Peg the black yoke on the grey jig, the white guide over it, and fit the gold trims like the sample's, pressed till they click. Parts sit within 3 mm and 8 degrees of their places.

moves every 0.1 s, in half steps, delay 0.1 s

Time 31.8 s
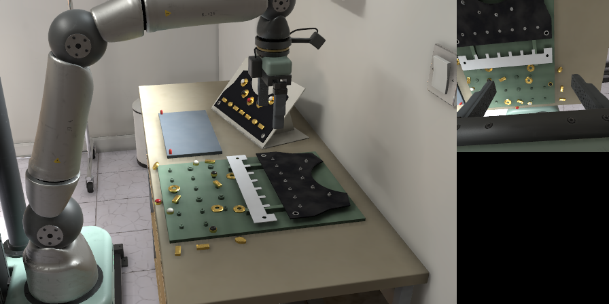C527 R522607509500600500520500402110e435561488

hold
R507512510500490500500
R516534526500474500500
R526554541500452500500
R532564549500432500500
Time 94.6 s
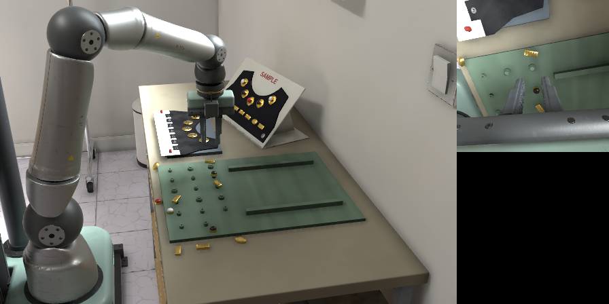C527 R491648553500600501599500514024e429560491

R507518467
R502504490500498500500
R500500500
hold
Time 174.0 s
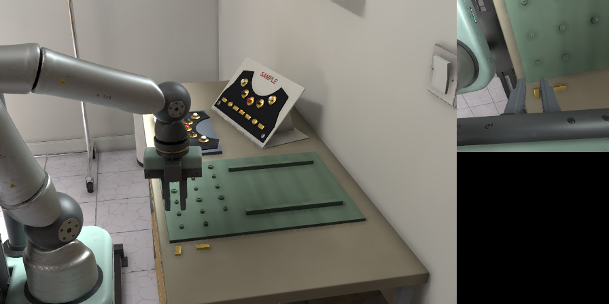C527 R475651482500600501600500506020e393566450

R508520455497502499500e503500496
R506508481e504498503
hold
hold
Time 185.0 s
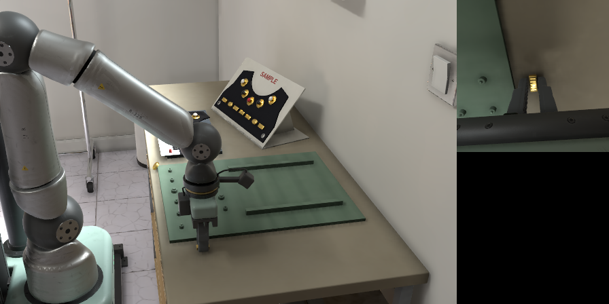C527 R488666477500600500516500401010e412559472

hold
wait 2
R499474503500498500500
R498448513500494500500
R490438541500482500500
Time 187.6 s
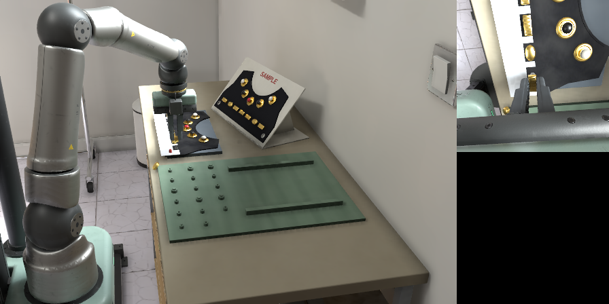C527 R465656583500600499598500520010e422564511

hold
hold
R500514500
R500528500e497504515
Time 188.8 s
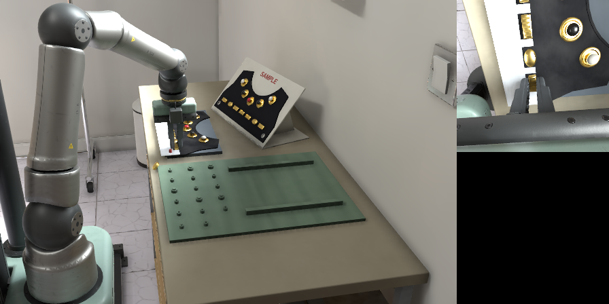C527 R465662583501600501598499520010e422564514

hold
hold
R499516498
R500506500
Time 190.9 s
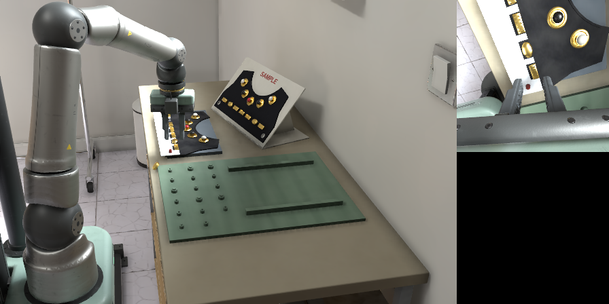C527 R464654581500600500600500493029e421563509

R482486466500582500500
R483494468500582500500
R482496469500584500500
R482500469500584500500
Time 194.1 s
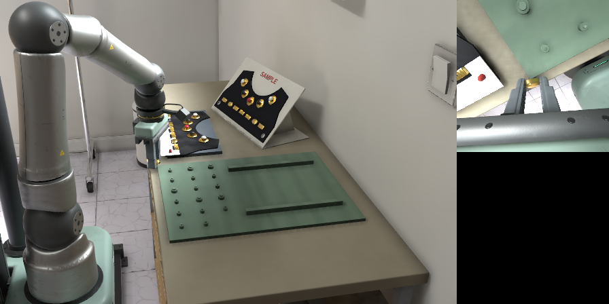C527 R453663561500600500477500403020e417559492

R562450463500474500500
R575488454500470500500
R572530456500470500500
R546546471497480499500
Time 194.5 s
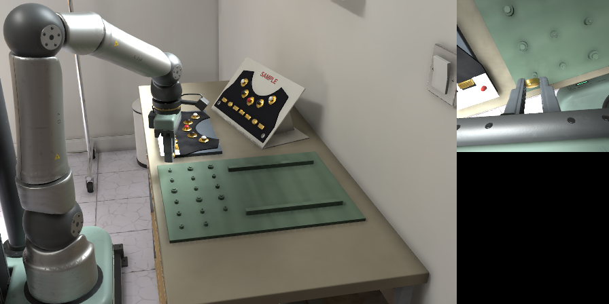C527 R466657553500600500496500400020e417559487

R517540489499492498500
R503524496
hold
hold
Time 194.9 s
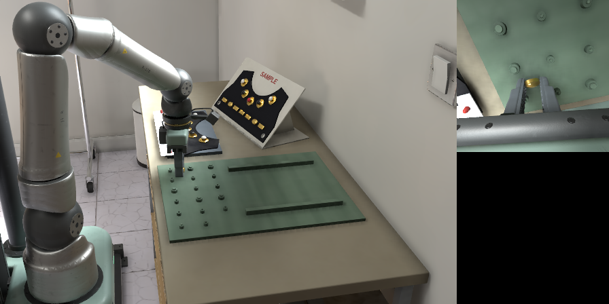C527 R470664550500600500502500400020e419559491

hold
R498500501500500500511
hold
hold
hold
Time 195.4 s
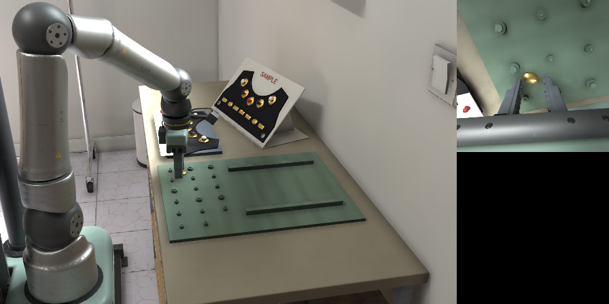C527 R470664550500600500502500400031e419559491

R500498500
R503484501500498500500
R503470501500488500496
R500472500500462500500
R500482500500434500500
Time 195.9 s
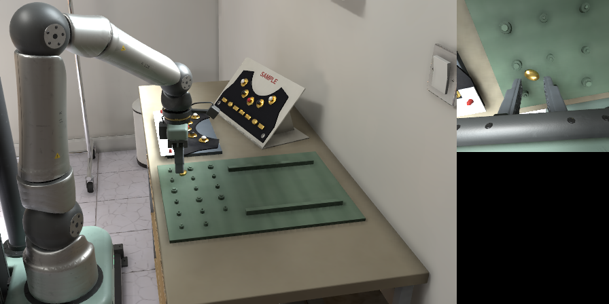C527 R470660550500600500510500401027e418559490

R500488500500422500497
R500490500500420500500
R503492501500418500500
R504492503498418501500
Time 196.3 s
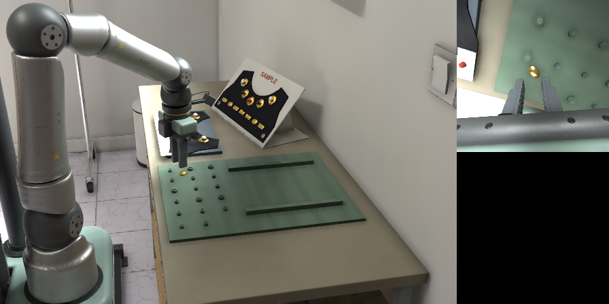C527 R470657550500600500564500423024e418559488

R505494502498420501500
R508498503500426500500
R507502501500454500500
R503502501500484500500
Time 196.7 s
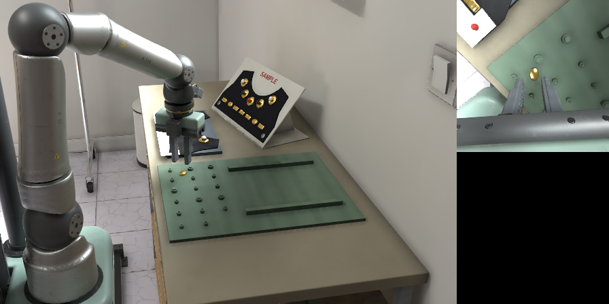C527 R472656551500600500596500471024e418559489

R500500500
hold
R500502500500504500500
R502518499500522500500
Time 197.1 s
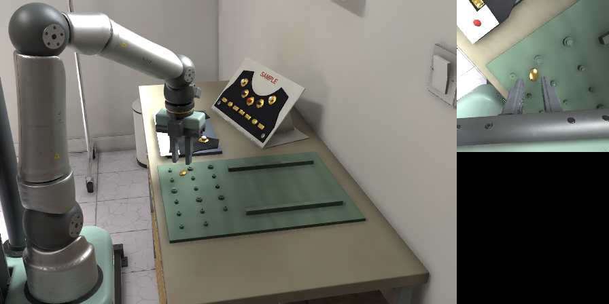C527 R472656551500600500596500472024e418559489

R504532500500540500500
R503534501500530500500
R500528500
R500516500
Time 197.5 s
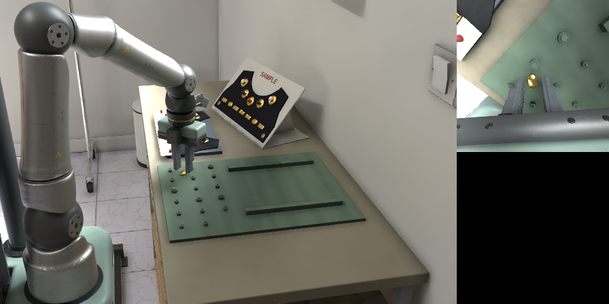C527 R472663551500600500588500453024e420559493

R500504500500500500476
hold
hold
hold
hold
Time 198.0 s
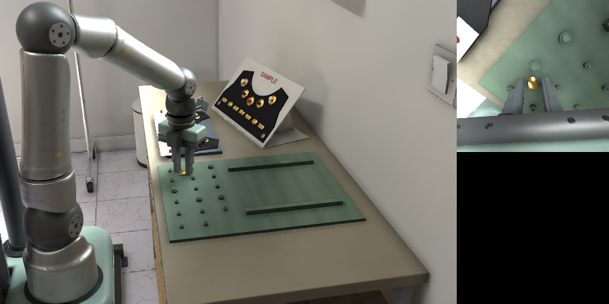C527 R472664551500600500588500453015e420559493

hold
hold
hold
R499476503
R498452513500496500500
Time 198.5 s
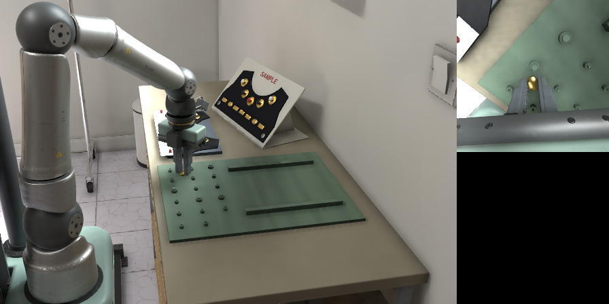C527 R472662551500600500588500453014e419559492

R490444546500490500500
R484452581500482500500
R477468602500476500500
R476484610500474500500
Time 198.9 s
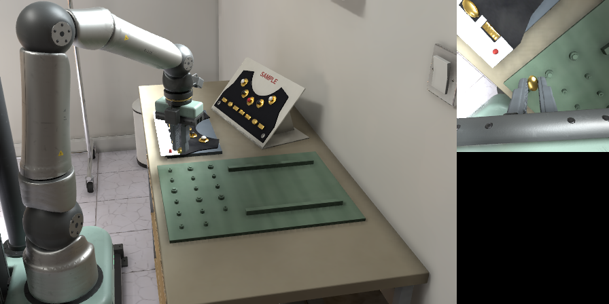C527 R469651566500600500593500464014e420560498

R476496614500470500500
R476500614502468499500
R476502614502466499500
R475502612502466499500e505532583
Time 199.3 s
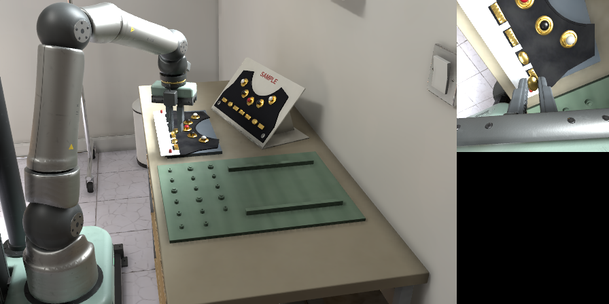C527 R464651588500600500599500485014e422563511

R475502612501468502500
R473502613501470502500
R478508613502474499500
R477512607502478499500
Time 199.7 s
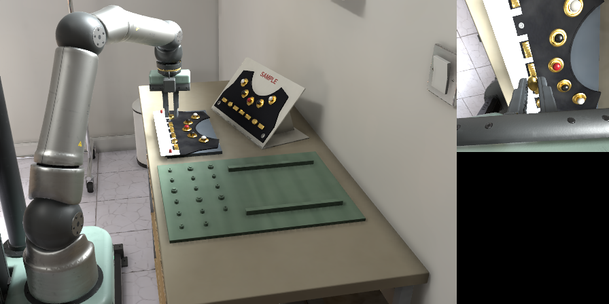C527 R458651617500600499599500511014e425575535

R482520582502482499500
R489526553502490499500
R494516528
R498506510500498500500
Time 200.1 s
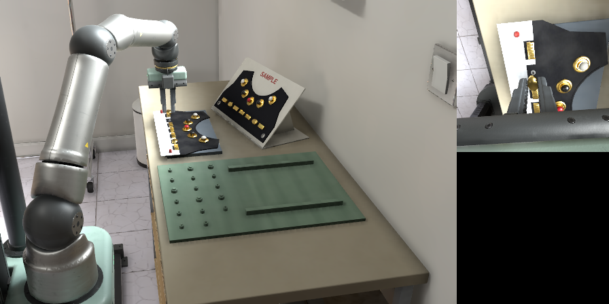C527 R456656629500600500598500520014e426582544

hold
hold
hold
hold
R502516499
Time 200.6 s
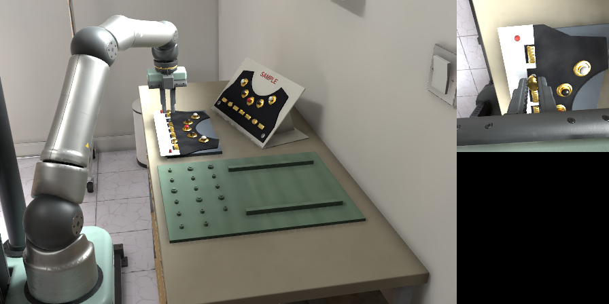C527 R456656630500600500598500520014e427583545

R502530499500502500500
R502528499
R502518499
R500516500
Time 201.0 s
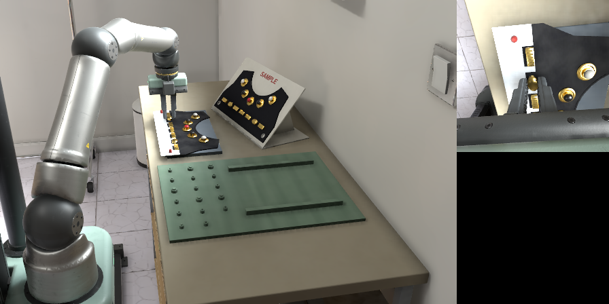C527 R456661630500600500598500519014e427584546

R500514500
R500516500
R500520500
R500526500
R500530500
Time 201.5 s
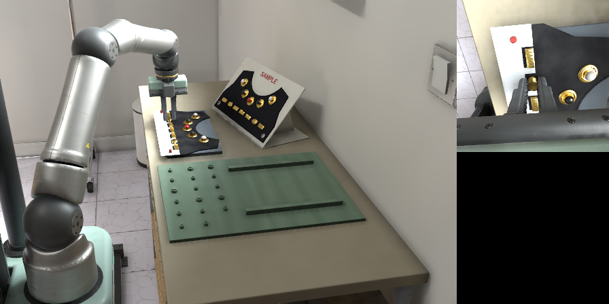C527 R456662630501600501598499519014e427584546

R500530500
R500528500
R500516500
R500506500
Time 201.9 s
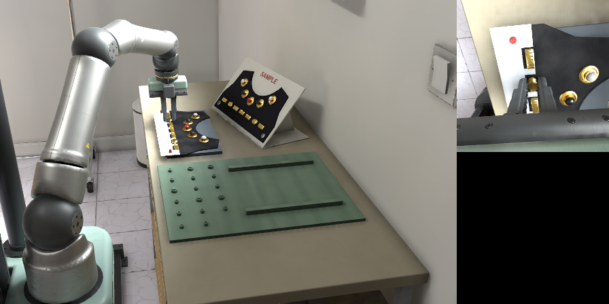C527 R456662630500600501598499519014e427584546

R500498500
R500492500
hold
hold
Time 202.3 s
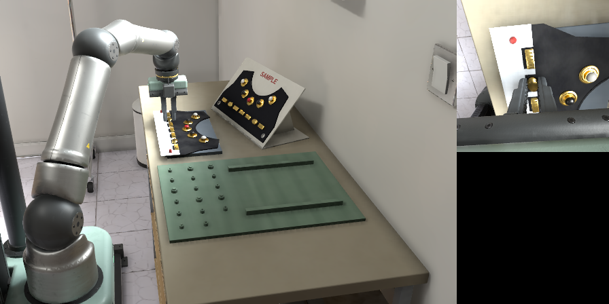C527 R456662630500600500598500519014e427584546

R500498500
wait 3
R500502500
R500506500500500500510
R500506500500500500507
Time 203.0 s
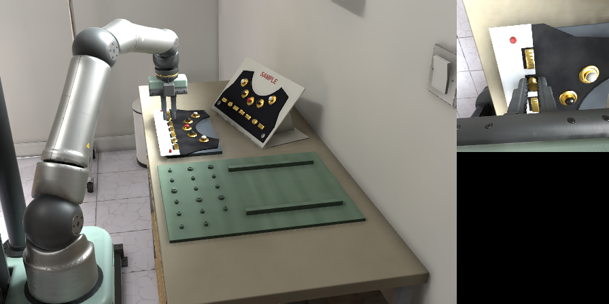C527 R456662630500600500598500519017e427584546

R500498500
R500472500
R500440500500500500540e492492493
R500414500500500500540
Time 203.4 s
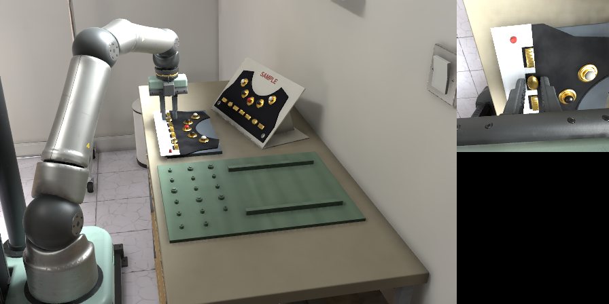C527 R456658630500600500598500519021e426583545

R500402500500500500540
R502408499
R500428500
R500462500
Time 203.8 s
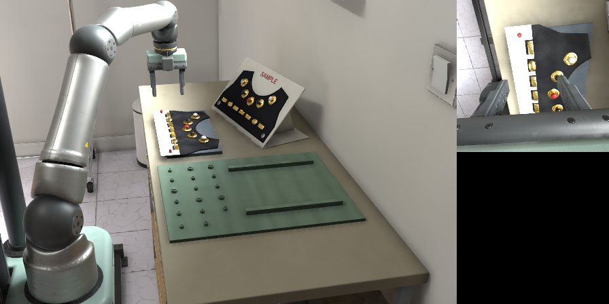C527 R456638630500600500598500519070e427582544

hold
hold
hold
hold
